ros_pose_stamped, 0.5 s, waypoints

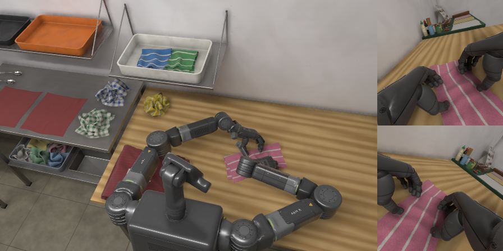R 487 -246 17, 25 9 -96, 57 -82 7, 51, tips 15 12 124, 21 75 126, 4 80 125, -12 76 122, -27 78 110. L 568 -196 18, -29 -26 -92, -48 87 -10, 46, tips 15 -14 124, 21 -75 125, 4 -75 125, -13 -81 122, -28 -77 109. Base. Camera -298 -257 1293, 58 25 -78, 27 -96 -10
right_pose: {position: {x: 0.4872, y: -0.2457, z: 0.0174}, orientation: {x: -0.945, y: -0.299, z: -0.135, w: 0.007}}
right_gripper: {position: 0.0511}
right_thumb: {thumb_x: 0.0152, thumb_y: 0.0116, thumb_z: 0.1243}
right_index: {index_x: 0.0212, index_y: 0.0754, index_z: 0.1255}
right_middle: {middle_x: 0.0039, middle_y: 0.0802, middle_z: 0.1253}
right_ring: {ring_x: -0.0124, ring_y: 0.0764, ring_z: 0.1219}
right_little: {little_x: -0.0272, little_y: 0.0781, little_z: 0.1095}
left_pose: {position: {x: 0.5680, y: -0.1955, z: 0.0183}, orientation: {x: 0.234, y: -0.952, z: 0.095, w: 0.173}}
left_gripper: {position: 0.0459}
left_thumb: {thumb_x: 0.0155, thumb_y: -0.0139, thumb_z: 0.1240}
left_index: {index_x: 0.0214, index_y: -0.0749, index_z: 0.1255}
left_middle: {middle_x: 0.0038, middle_y: -0.0746, middle_z: 0.1255}
left_ring: {ring_x: -0.0128, ring_y: -0.0807, ring_z: 0.1216}
left_little: {little_x: -0.0278, little_y: -0.0775, little_z: 0.1093}
base: {forward: 0.0000, left: 0.0000, turn_left: 0.000}

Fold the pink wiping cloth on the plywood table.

right_pose: {position: {x: 0.4882, y: -0.2445, z: 0.0328}, orientation: {x: -0.937, y: -0.323, z: -0.133, w: 0.012}}
right_gripper: {position: 0.0588}
right_thumb: {thumb_x: 0.0149, thumb_y: 0.0101, thumb_z: 0.1244}
right_index: {index_x: 0.0213, index_y: 0.0843, index_z: 0.1255}
right_middle: {middle_x: 0.0039, middle_y: 0.0842, middle_z: 0.1253}
right_ring: {ring_x: -0.0125, ring_y: 0.0846, ring_z: 0.1219}
right_little: {little_x: -0.0273, little_y: 0.0869, little_z: 0.1096}
left_pose: {position: {x: 0.5664, y: -0.1967, z: 0.0333}, orientation: {x: 0.185, y: -0.968, z: 0.074, w: 0.154}}
left_gripper: {position: 0.0573}
left_thumb: {thumb_x: 0.0153, thumb_y: -0.0110, thumb_z: 0.1250}
left_index: {index_x: 0.0214, index_y: -0.0820, index_z: 0.1255}
left_middle: {middle_x: 0.0037, middle_y: -0.0820, middle_z: 0.1255}
left_ring: {ring_x: -0.0129, ring_y: -0.0820, ring_z: 0.1217}
left_little: {little_x: -0.0278, little_y: -0.0847, little_z: 0.1093}
base: {forward: -0.0001, left: 0.0001, turn_left: 0.001}
